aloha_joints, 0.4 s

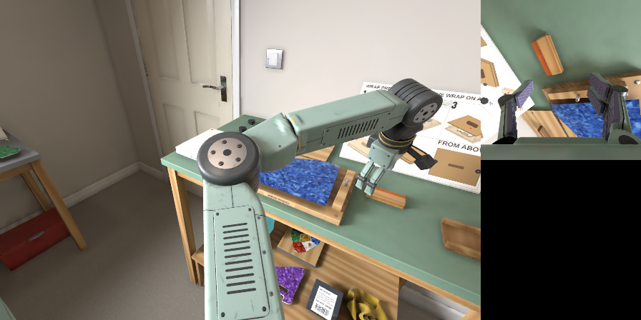R joints -49 111 80 88 84 83 70, 846 17 103, 39 0 -92, -86 37 -36, 95. Torso joints 581. Base. Head 34 31. Camera 230 50 454, 71 48 -52, 56 -83 0
[-0.863, 1.936, 1.394, 1.541, 1.474, 1.451, 1.217, 0.79, 0.581, 0.000, 0.000, 0.000, 0.595, 0.547]

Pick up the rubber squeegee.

[-0.644, 1.908, 1.453, 1.231, 1.438, 1.577, 1.986, 0.88, 0.581, 0.000, 0.000, 0.000, 0.594, 0.547]
